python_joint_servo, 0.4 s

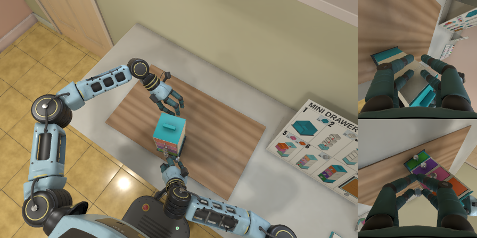R joints 72 32 -81 139 44 -85 28, 369 24 1004, 50 38 -78, 11 86 49, 0, tips 18 -7 130, 19 6 130, -19 18 131, -19 -15 131. L joints 95 44 -98 75 138 -68 118, 557 121 1037, -4 -72 -69, 16 -69 71, 12, tips 19 14 131, 19 -14 131, -19 -15 132, -19 15 131. Torso joints 706. Base. Camera 253 -72 1855, 31 19 -93, 51 -86 0
right.servo_j([1.265, 0.552, -1.413, 2.427, 0.771, -1.490, 0.482])
right.gripper.move(0.000)
right.move_thumb(0.018, -0.007, 0.130)
right.move_index(0.019, 0.006, 0.130)
right.move_middle(-0.019, 0.018, 0.131)
right.move_ring(-0.019, -0.015, 0.131)
left.servo_j([1.653, 0.770, -1.708, 1.301, 2.414, -1.194, 2.065])
left.gripper.move(0.012)
left.move_thumb(0.019, 0.014, 0.131)
left.move_index(0.019, -0.014, 0.131)
left.move_middle(-0.019, -0.015, 0.132)
left.move_ring(-0.019, 0.015, 0.131)
torso.move(0.706)
base.move(0.000, 0.000, 0.000)

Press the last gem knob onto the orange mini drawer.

right.servo_j([1.355, 0.354, -1.532, 2.371, 0.615, -1.545, 0.364])
right.move_thumb(0.018, -0.006, 0.130)
right.move_index(0.019, 0.003, 0.129)
right.move_middle(-0.019, 0.013, 0.130)
right.move_ring(-0.019, -0.010, 0.129)
left.gripper.move(0.013)
left.move_thumb(0.019, 0.015, 0.131)
left.move_index(0.019, -0.015, 0.131)
left.move_middle(-0.019, -0.015, 0.131)
